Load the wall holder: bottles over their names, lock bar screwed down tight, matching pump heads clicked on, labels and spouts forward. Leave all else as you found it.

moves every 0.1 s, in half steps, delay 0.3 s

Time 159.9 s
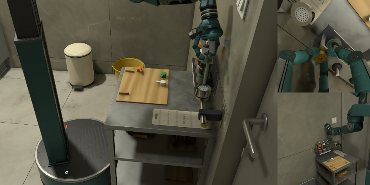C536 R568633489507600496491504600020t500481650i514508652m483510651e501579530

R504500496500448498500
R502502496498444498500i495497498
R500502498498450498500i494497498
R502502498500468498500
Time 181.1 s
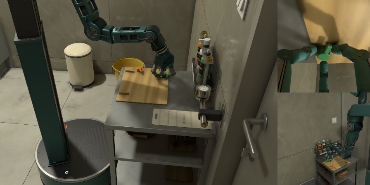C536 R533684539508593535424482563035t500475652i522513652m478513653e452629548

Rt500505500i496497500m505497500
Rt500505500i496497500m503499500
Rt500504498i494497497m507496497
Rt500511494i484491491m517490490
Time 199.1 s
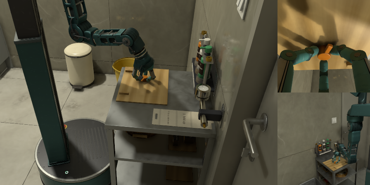C536 R509684530507593535424482563026t500480653i519511653m481511653e434633552

R500498500t500522488i473485482m526485483
R500482500t500521489
R504460502498502498500t500520489m524486485
R524434504495514494500
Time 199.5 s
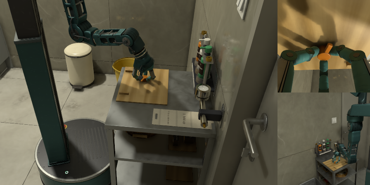C536 R509683530507593535424482563022t500481652i517510652m483510651e434633552

R547414508491526489500
R565404510489536485500
R575404511488542483500
R583404510491546485500
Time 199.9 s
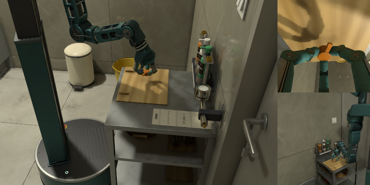C536 R511675530510594533427484566021t500481652i517510652m484509651e435633552

R585406510493546487500
R587408510495544490500
R589412508499544494500
R593414508504546500500
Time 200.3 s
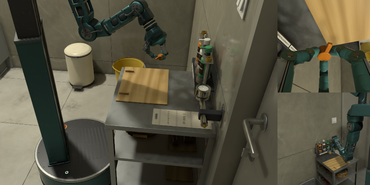C536 R530652532531593517453500588021t500482652i517510652m484509651e445632551

R597420509509548505500m523487486
R599430511513548511500
R597440511515548515500
R587450510516544517500
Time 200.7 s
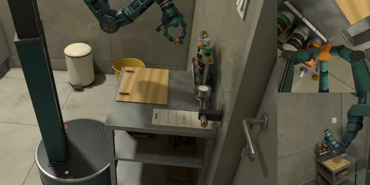C536 R547635533538592507481501598021t500482652i517510652m484509651e469622552

R575460507513538515500
R553480505509526509500
R532500501504512504500
R516508501502504502500
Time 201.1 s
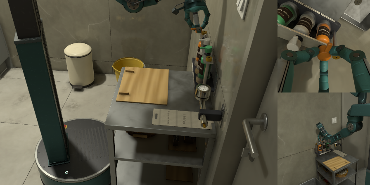C536 R569621536529596505520489597021t500482652i517510652m484509651e496598553

R506504499
hold
hold
R500512498
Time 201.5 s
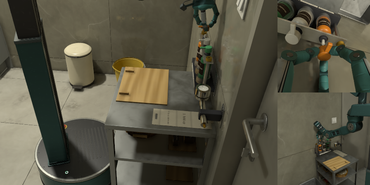C536 R576620536526597505529487595021t500482652i517510652m484509651e504584553

R500522496502500498500
R500524496
R500520498
R500518500
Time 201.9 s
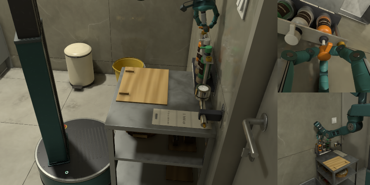C536 R576621536526596505529487595021t500482652i517510652m484509651e504584553

R500516500
hold
hold
R500508500i475484483m523487487
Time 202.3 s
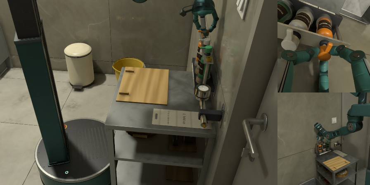C536 R576626535527596506529486595021t500482652i517510652m484509651e502586552

Ri474484483
Ri474484483
R500514500i475484483
R500522500i475484482
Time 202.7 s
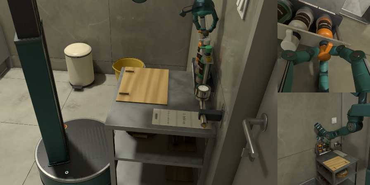C536 R576626536527596506529486595021t500482652i517510652m484509651e502587552

R500526500
R500532500i475484483
R500536500
R502534500i475486485m524486485
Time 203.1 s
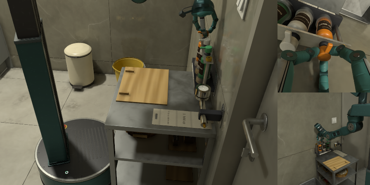C536 R576627536528596506529486595021t500482651i517510651m483510651e502587552

R500536500
hold
R502536500
R502534500
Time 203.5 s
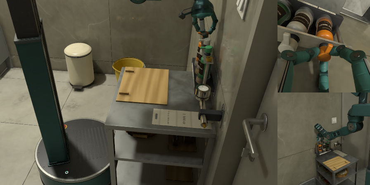C536 R576628536529596506529486595021t500482651i517510651m483510651e502588552

R500526500
R500516500
R502506500
R500496500
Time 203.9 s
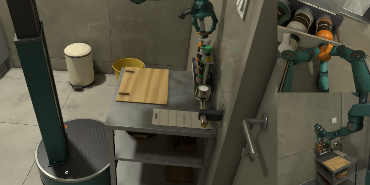C536 R576628536529596506529486595021t500482651i517510651m483510651e502588552

R500494500
R500492500
hold
R500496500i474485483
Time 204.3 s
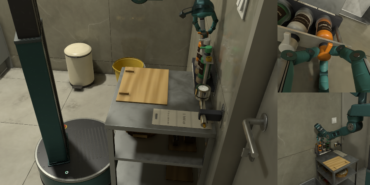C536 R576628536527596506529486595021t500482651i517510652m484509651e502587552

R500504500
R500508500
hold
hold
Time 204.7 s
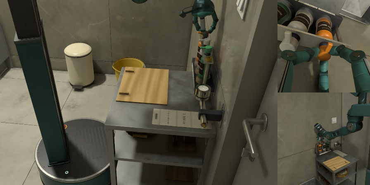C536 R576627536527596506529486595021t500482651i517510652m484509651e502587552

Rt500515493i480488489m518489490
Rt500505498i493496497m507496497
Rt500499500i501500500m499500500
Rt500499500
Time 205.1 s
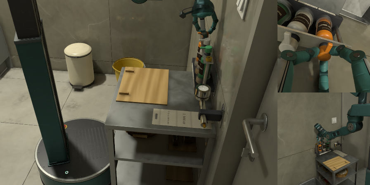C536 R576628535527596506529486595021t500482651i517510652m484509651e502587552

Rt500499500i501501500m499501500
Rt500498500i502501500m499501500
Rt500494500i505503500m495503500
R500502500t500492500i506504500m493504500
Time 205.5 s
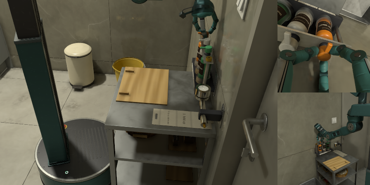C536 R576628535527596506529486595025t500479652i518511652m482511651e502587552

Rt500494500
Rm497502501
R500498500
R500490500499500490500
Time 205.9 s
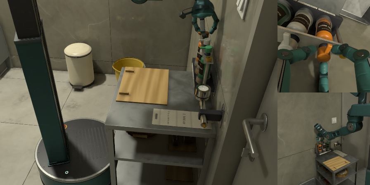C536 R576628536527596506529486595035t500474652i522513652m478513651e502587552

R496478500498498480500
R482472500493498472500
R465468495487496469500
R433476488481494472500
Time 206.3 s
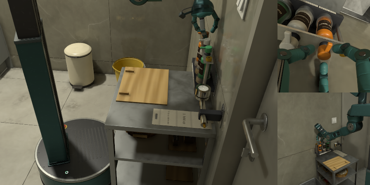C536 R576627535531595506528485595042t500471652i525515652m474515652e501589552

R406488483476494476500
R393508472474494484500
R390526464477494492500
R394538460482496498500
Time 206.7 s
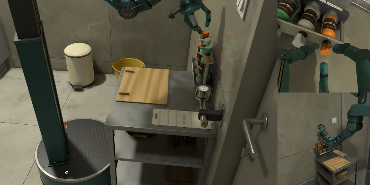C536 R566621533551586497522490597042t500471652i525515652m474515652e490605554

R404540461484496501500
R429532468488496503500
R456522480492498503500
R479512490
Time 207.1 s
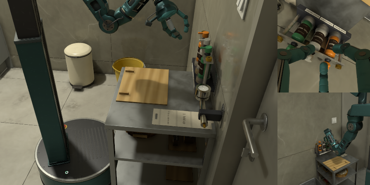C536 R543626526556582486518504598042t500471652i525515652m475515652e468623554

R494506497498500502500
hold
hold
hold
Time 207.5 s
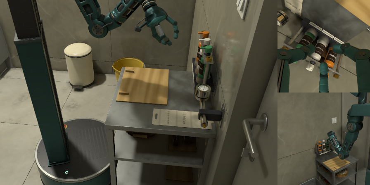C536 R534630522555582483516509598042t500471652i525515652m475515652e456628554

hold
hold
hold
hold
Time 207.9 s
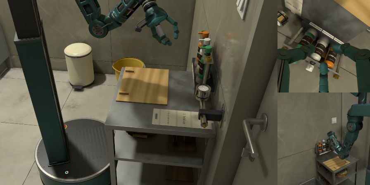C536 R534630522555582483516510598042t500471652i525515652m475515652e456628554

hold
hold
hold
hold
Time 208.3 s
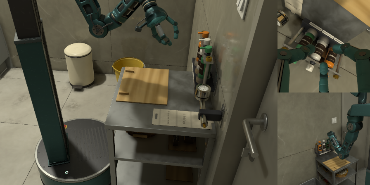C536 R534630522555582483516510598042t500471652i525515652m475515652e456628554

hold
hold
hold
hold
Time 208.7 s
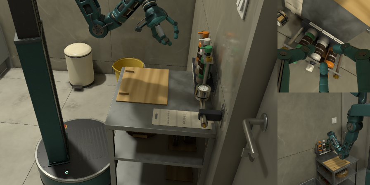C536 R534630522555582483516510598042t500471652i525515652m475515652e456628554

hold
hold
hold
hold
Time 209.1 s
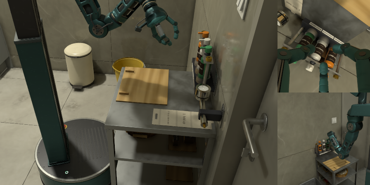C536 R534630522555582483516510598042t500471652i525515652m475515652e456628554

done
